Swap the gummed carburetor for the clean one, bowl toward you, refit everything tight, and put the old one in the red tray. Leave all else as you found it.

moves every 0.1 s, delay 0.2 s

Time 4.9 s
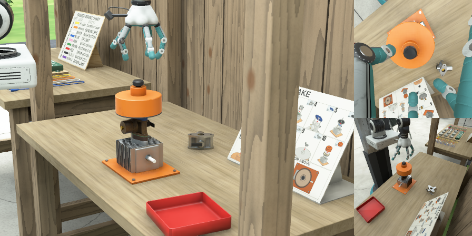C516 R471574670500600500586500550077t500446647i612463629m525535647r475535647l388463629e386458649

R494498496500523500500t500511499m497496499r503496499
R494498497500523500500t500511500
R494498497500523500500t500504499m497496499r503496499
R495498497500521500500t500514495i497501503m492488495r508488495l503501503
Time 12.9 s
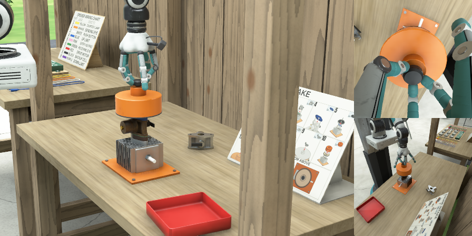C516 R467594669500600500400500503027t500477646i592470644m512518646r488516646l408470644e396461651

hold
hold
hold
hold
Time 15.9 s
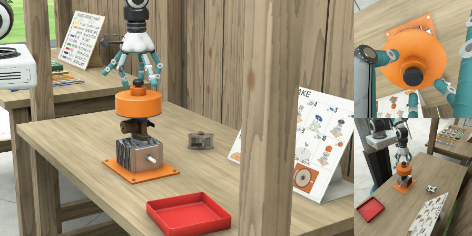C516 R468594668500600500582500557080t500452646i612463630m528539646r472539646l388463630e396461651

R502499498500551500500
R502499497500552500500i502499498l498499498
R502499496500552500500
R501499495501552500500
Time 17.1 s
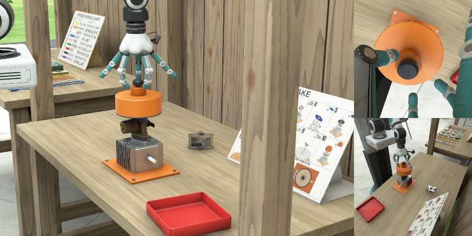C516 R467594664500600500479500402080t500452646i611464631m528539646r472539646l389464631e395460650

hold
R499499499
hold
R495499498
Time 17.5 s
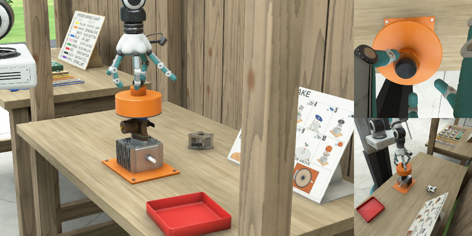C516 R466594664500600500458500409080t500452646i613463629m528539646r472539646l387463629e394460650

R484499493
R477499487
R480499481
R489500477t500505500
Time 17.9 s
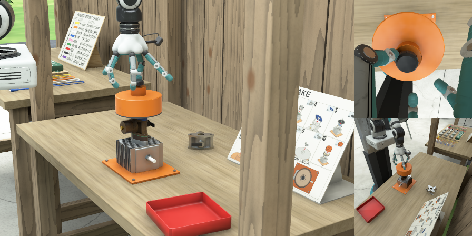C516 R461594662500600500458500409081t500449647i613463629m528539646r472539646l387463629e392459649

R503500476t500507499
R514499479
R523499489t500502500
R523500501
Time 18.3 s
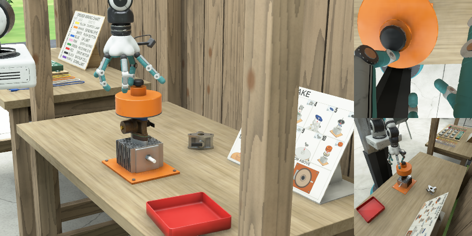C516 R460594653501600500459500409078t500454646i613463629m528539646r472539646l387463629e389458646

R518499513t500498501
R508499520t500496501
R496499523t500491501
R484500520t500490502
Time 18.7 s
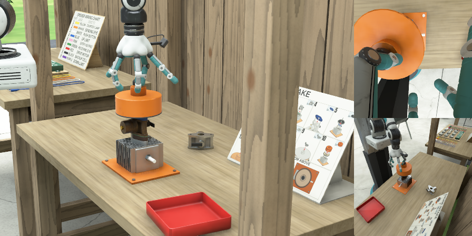C516 R468594655500600500458500409074t500460645i613463629m528539646r472539646l387463629e394460647

R474500510t500493501
R473500498
R479500486t500504499
R490499478t500506499
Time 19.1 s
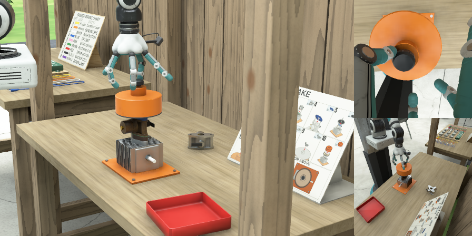C516 R460594661501600500458500409084t500445648i613463629m528539646r472539646l387463629e389459649

R503499476t500508499
R514499480t500508499
R524499489
R524500501
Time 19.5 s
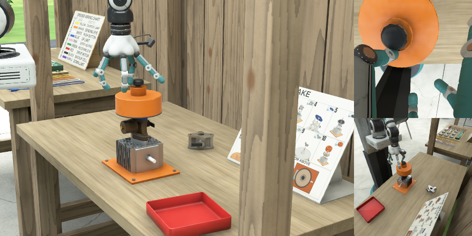C516 R458594654500600500459500409079t500452646i613463629m528539646r472539646l387463629e387458647

R518500513
R508499520t500496501
R496499523t500492502
R484500520t500490502
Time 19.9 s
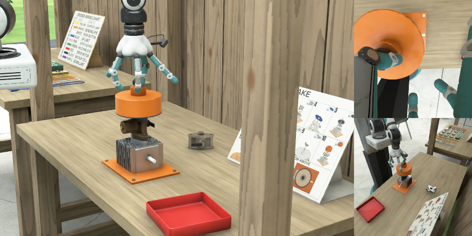C516 R468594655500600500458500409074t500460645i613463629m528539646r472539646l387463629e394460647

R471500512t500491501
R470500499t500499500
R479500486t500503500
R491499478t500505500
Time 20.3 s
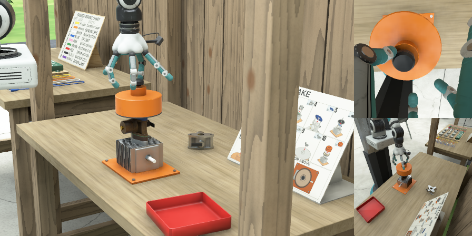C516 R461594662501600500458500409084t500446647i613463629m528539646r472539646l387463629e391459649

R503500476t500506500
R514499480t500507499
R524499489t500504500
R525500501
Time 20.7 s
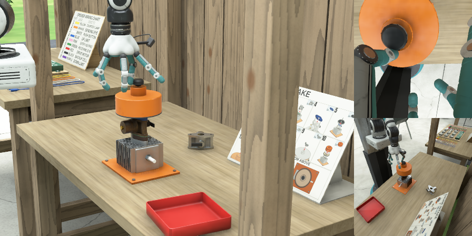C516 R459594653500600500459500409079t500453647i613463629m528539646r472539646l387463629e388458646

R518500513
R508499520t500496500
R496499523t500491501
R484500521t500488502
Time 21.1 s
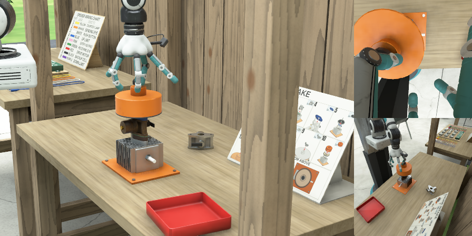C516 R468594656501600500458500409073t500461645i613463629m528539646r472539646l387463629e395460648

R474500511t500492501
R473500498
R479500486t500503499
R489499478t500506499
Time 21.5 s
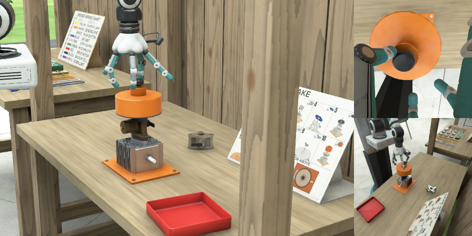C516 R460594661501600500458500409084t500445647i613463629m528539646r472539646l387463629e389459649

R502499476t500508499
R515499480t500509499
R524500490t500504500
R523500501
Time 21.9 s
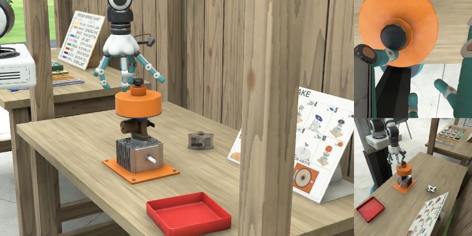C516 R458594654500600500459500409079t500452646i613463629m528539646r472539646l387463629e387458647

R517499513t500498501
R510499524t500496501
R503499538t500491502
R496499542t500489502
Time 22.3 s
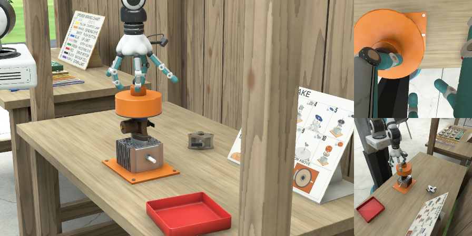C516 R468593655501600500458500409073t500461645i613463629m528539646r472539646l387463629e394460647

R495499526t500493501
R498499507t500499500
R499499499
hold
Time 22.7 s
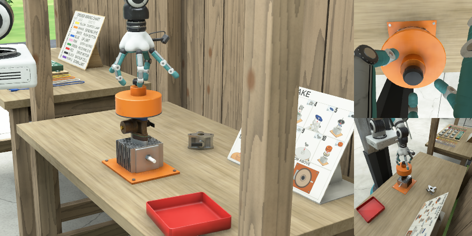C516 R468593669500600499458499409081t500450647i613463629m528539646r472539646l387463629e395461651

hold
Rt500501500
Rt500505500m498497500r502497500
Rm497496500r503496500
Rt500506500
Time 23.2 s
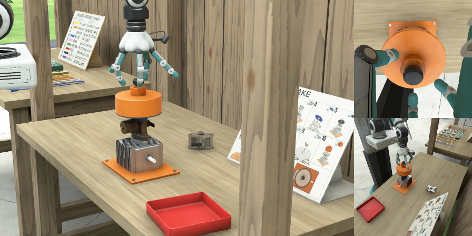C516 R468593668500600500458500409079t500452647i613463629m528539646r472538646l387463629e395461651

Rt500506500m497496500r503496500
Rt500506500m497496500r502496500
Rt500506499r502496500
Rt500506500m498496500r502496500
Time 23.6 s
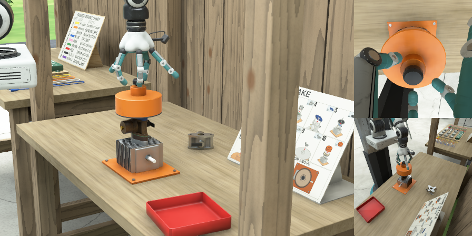C516 R468593668500600500458500409066t500460647i613463629m524534646r476533646l387463629e395461651

Rt500505500m498496500r503497500
Rt500504500m498496500r503497500
Rt500505500m497497500r503497500
Rt500505500m497497500r502497500
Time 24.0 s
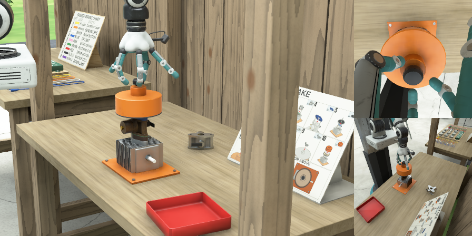C516 R468593668500600500458500409055t500466647i613463629m522529646r479530646l387463629e395461651

Rt500505500m497497500r502496500
Rt500505500m497496500r502497500
Rt500505500r503497500
Rt500505500m498496500r503497500
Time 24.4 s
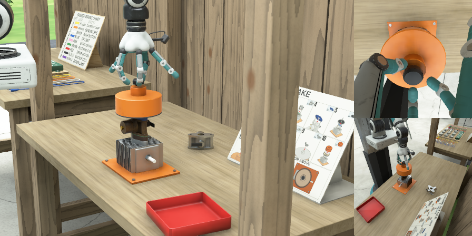C516 R468593668500600500458500409045t500472647i613463629m519526646r481526646l387463629e395461651

Rt500505500m497496500r503497500
Rt500501500r502496500
Rt500499499m497496500r502496500
Rt500499499m497496500r502496500
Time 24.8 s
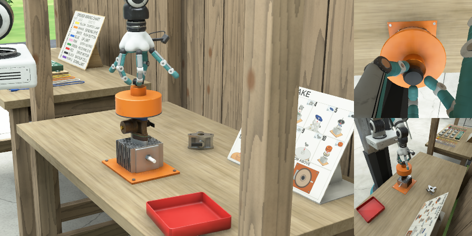C516 R468593669500600500458500409036t500476647i613463629m516522646r484522646l387463629e395461651

Rm497496500r503496500
Rm497496500r503496500
Rm500500499r503496500
Rm500500499r502498500
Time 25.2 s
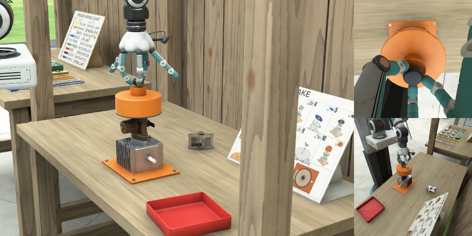C516 R468593668500600500458500409031t500475646i613463629m514519647r486518647l387463629e395461651

Rt500503498i499501501m497497498r502498498l501500501
Rt500507497i496501503m495493497r503496497l504501503
Ri493502506l507503507
Ri494502505l506502505
R500498499500499500500i494502505l506502505
R500497499500484500500i494502505l506502505
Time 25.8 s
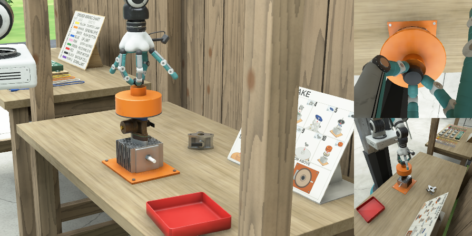C516 R468593668500600500458500409028t500476646i609464632m513518646r487517646l391464632e395461651

R500498499500463500500i494502505r504496497l506502505
R500498500500451500500t500507497i494502504m497493497r505495497l506502504
R500498500500448500500t500508496i495502504m496492496r506494496l503501502
R499498499501448500500i497501502m496491496
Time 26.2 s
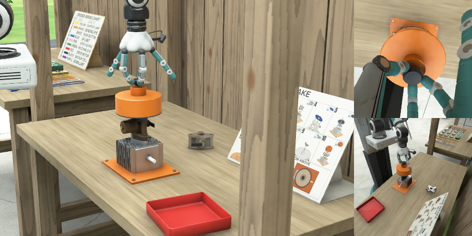C516 R468593668500600500495500400028t500476646i602467638m512518647r487517646l398467638e395461651

R499498499501449500500i497501502l503501502
R499498500500449500500i500500499
R499498500500448500500
R499497500500448500500
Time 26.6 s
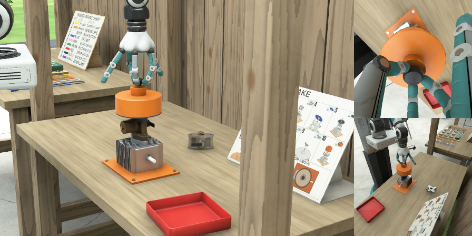C516 R468593668500600500567500426028t500477646i596469643m512518647r487517646l402468641e395461651

R499497500500448500500
R498498499500448500500
R498498499500449500500
R498497499500449500500
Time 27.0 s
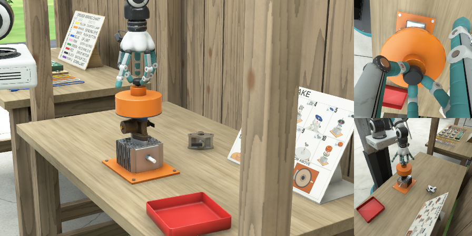C516 R468593668500600500599500487028t500477646i595469643m512518647r487517646l404469642e395461651

R498497499500448500500
R498498499499448500500
R499499499499449500500
R499500499500449501500
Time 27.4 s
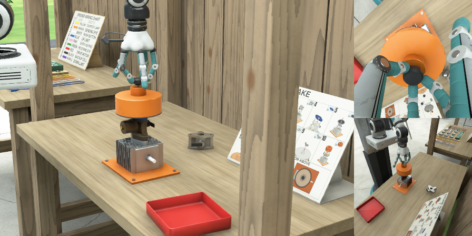C516 R468593668500600501579499562028t500477645i595469643m513518647r488517646l404469642e395460651

R499500499500448501500
R499499498500448500500
R499499498500449500500
R499499499500449500500
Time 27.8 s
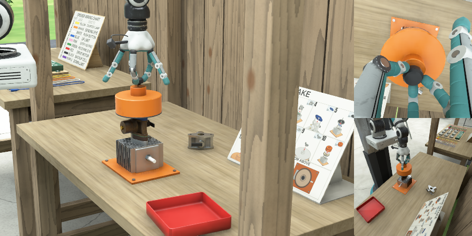C516 R468593669499600500501500600028t500477645i595469643m513518647r488517646l404469642e395461651

R499499499500448500500
R499499498500448500500
R499498498500462499500
R499496499500484499500
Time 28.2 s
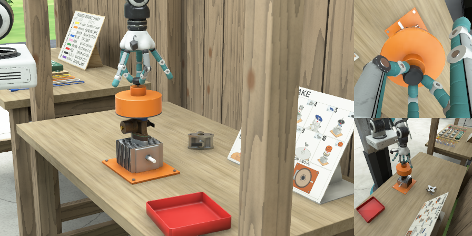C516 R468593669499600500429500570028t500477645i595469643m513517647r488517646l404469642e395461651

R499494499500497500500
R500493498t500506498r504495497
R500493498t500504499m496494497r503496498
R499494499t500505498
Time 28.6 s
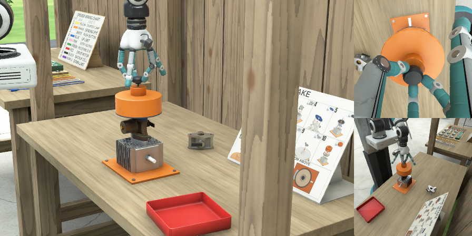C516 R468591668500600500414500551028t500477646i595469643m513517647r488517646l404469642e394460651

R499496499
Rr502497498
hold
hold
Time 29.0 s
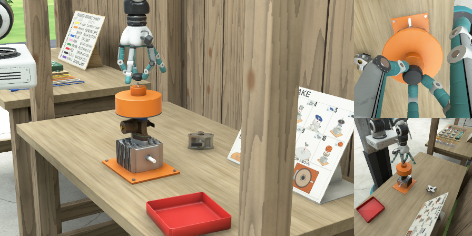C516 R468589668500600500414500551028t500476646i595469643m513517647r488517646l404469642e393460651

R499489499500503500500
R499479500500508500500
R496477502500520500500
R492481505500532500500
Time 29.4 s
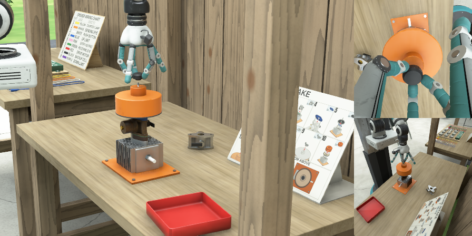C516 R468588668500600499415500553028t500476646i595469643m513517647r488517646l404469642e392459650

R488488510500538500500
R485495513500539500500t500507497m496493496r503496498
R484501513500539500500t500508496m495493496r504495498
R485505513501538500500t500509496m495492496
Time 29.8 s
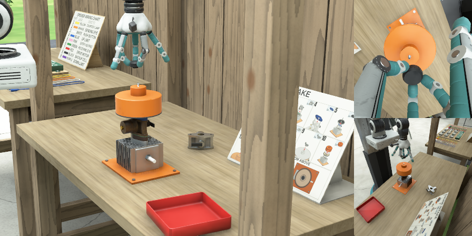C516 R464580672500600499452500588028t500476646i595469643m513517647r488517646l404469642e384457650

R485508513501538500500r504495497
R485510512500539500500
R486512511500539500500
R487513511501539500500
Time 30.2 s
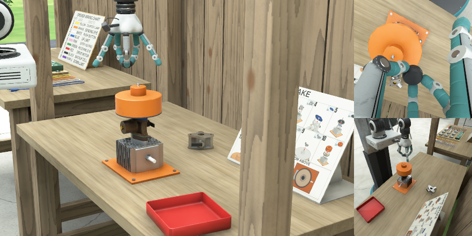C516 R457582678500600500509500600027t500476646i595469643m513517647r488516646l404469642e382457650

R487513511501539500500
R487513510501538500500
R487514509501538500500
R489515509501539500500
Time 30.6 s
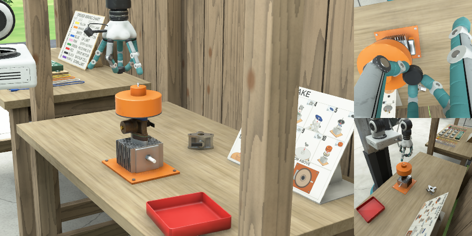C516 R452588684500600500564500577027t500476646i595469643m513517647r488516646l404469642e383458652

R489516509500539500500
R488518510500536501500
R484528514501524500500
R479541518501512500500
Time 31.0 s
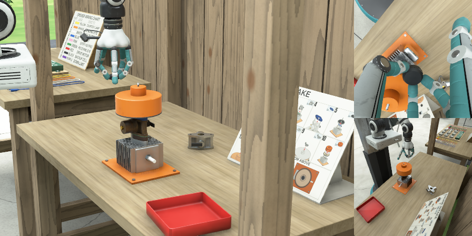C516 R447596689500600499596500528027t500476646i595469643m513517647r488516646l404469642e387459656

R478549519501505500500
R480553518
R482555515
R485556512
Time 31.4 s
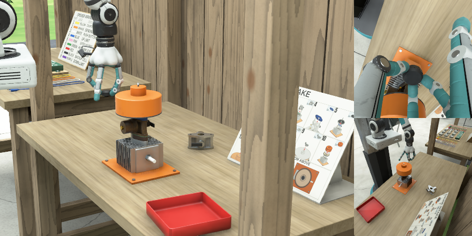C516 R438615697500600500599500510027t500476646i595469643m513517647r488516646l404469642e399465669

R489555509
R492551506
R494545503
R496539501
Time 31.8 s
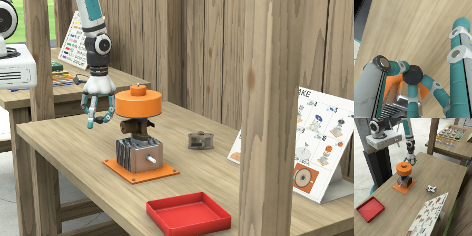C516 R433637702500600500599500510027t500476646i595469643m513517647r488516646l404469642e410477682

R498533500
R499527499
R499520499m495492495r503495498
R500513499t500507497m495493496r502496499
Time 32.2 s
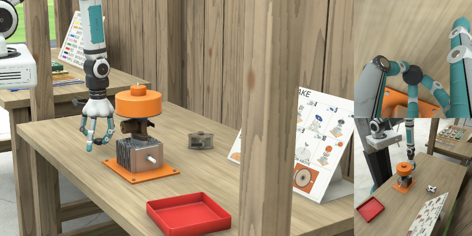C516 R431655704500600500599500511027t500476646i595469643m513517647r488516646l404469642e420492693

R500506499t500506497m496494497r501497499
R500501499
Rr503497498
R500500499500500500500t500508497r503496498
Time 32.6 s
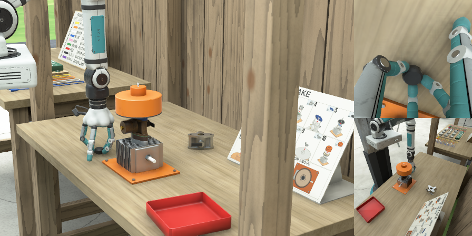C516 R431662703500600500599500511028t500476646i595469643m512517646r487516646l404469642e423498695

Rt500506497i504499497m497495497r502497498
Rt500502499i501500499m499498499r501499499
R499499499t500499500i501500500m500501500r499500500
R499499499500501500500r499501500
Rt500499500m501501500
R500498499500501500500t500499500r499501500
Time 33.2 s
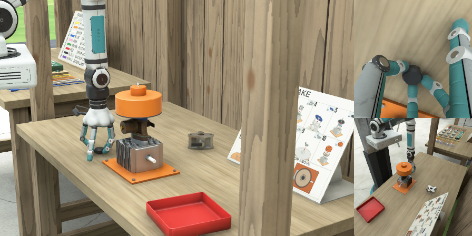C516 R431662703500600500599500511030t500475646i593470644m513518646r487517646l404469642e423498695

R500497499t500497500i504499498m503503500r498504500l497499498
R499495499t500493500i508497495m505507500r495508500l493498495
R499491499t500490500i512496491m507509500r494510500l491497493
R499483499t500488500i508497494m508510500r493511500l491497493
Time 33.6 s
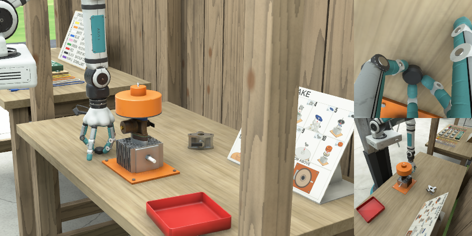C516 R431661703500600500600500509035t500472646i597469642m514520646r485519646l403468641e423497695

R499475498i507498495m506509500r494509500l490497492
R500464498500501500500i506498494l492497493
R501455498t500499500
R503446496i506498494
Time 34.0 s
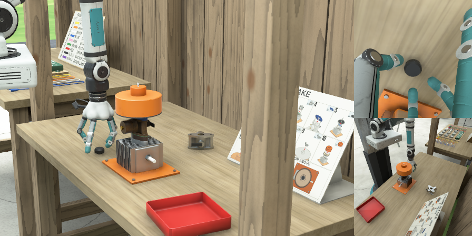C516 R431652703500600500600500509061t500460646i607465635m522530646r478530646l391465633e417487690

R505440494i507498493
R508438491l499500499
R511439488500501500500i506498494
R515440485i504498496
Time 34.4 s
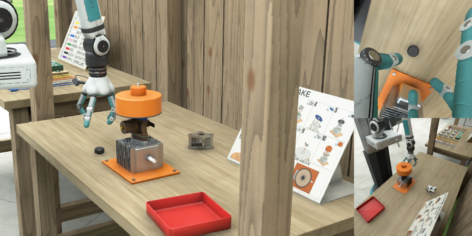C516 R433628702500600500600500508064t500459646i609465633m523532646r476532646l388463630e402469674

R518442482
R523445477i504499496
R528449472
R534457467i503499497
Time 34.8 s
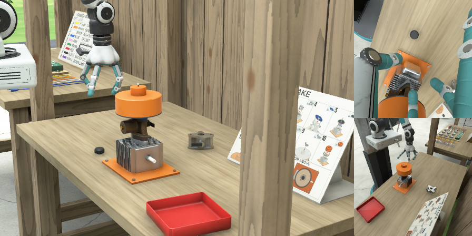C516 R440602695500600501600500508064t500459646i611464631m523532646r476532646l387463629e386459657

R539466464499501500500i502499498
R541480462
R540494462i503499497
R532511469i502499498
